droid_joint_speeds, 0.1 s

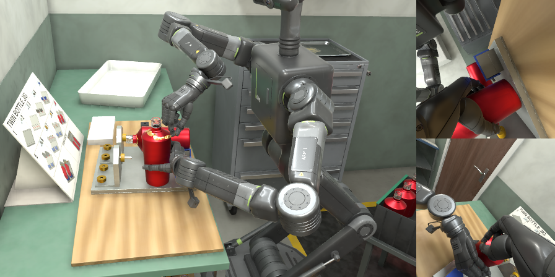R joints 113 8 -93 116 58 -77 90, 393 122 215, 16 9 -98, 88 44 18, 0, tips 15 40 124, 16 54 125, 6 44 71, -10 41 63, -21 40 56. L joints 46 58 -59 114 128 -32 -151, 444 81 97, 73 -62 -29, 66 75 4, 70, tips 15 0 125, 20 -85 125, 3 -84 125, -12 -84 121, -27 -97 106. Torso joints 249. Base. Camera 554 1194 762, -21 -86 -46, -98 21 5

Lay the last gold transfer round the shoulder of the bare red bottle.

[0.00, 0.09, -0.01, 0.08, -0.03, 0.09, -0.12, 1.00, 0.000, 0.000, 0.000, 0.000, 0.000, 0.000, 0.000, 0.000, 0.000, 0.000, 0.000, 0.000, 0.000, 0.000, 0.000, 0.00, 0.00, 0.00, 0.00, 0.00, 0.00, -0.01, 0.43, -0.012, 0.001, 0.004, 0.000, 0.000, 0.000, 0.000, 0.000, 0.000, 0.000, 0.000, 0.000, 0.000, 0.000, 0.000, 0.000, 0.000, 0.000, 0.00]
